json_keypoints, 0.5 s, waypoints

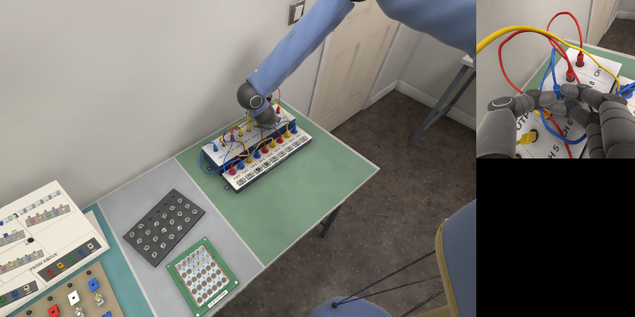R 591 -743 101, 9 -68 -73, -96 14 -25, 0, tips 0 -11 160, 15 16 163, -15 -1 157. Base. Camera 494 119 921, 15 -60 -79, -98 -20 -4
{"arm": {"points": [580.9, -661.3, 188.4, 600.7, -744.6, 103.8, 581.5, -741.7, 98.8], "thumb": [0.0, -10.8, 159.9], "index": [15.2, 16.2, 163.0], "middle": [-15.2, -0.9, 157.1]}, "base": [0.0, 0.0, 0.000]}

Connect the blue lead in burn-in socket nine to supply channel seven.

{"arm": {"points": [580.7, -670.7, 190.5, 601.6, -753.6, 105.7, 582.5, -750.8, 100.6], "thumb": [0.0, 5.2, 148.4], "index": [15.2, -4.2, 152.0], "middle": [-15.2, -5.4, 153.1]}}
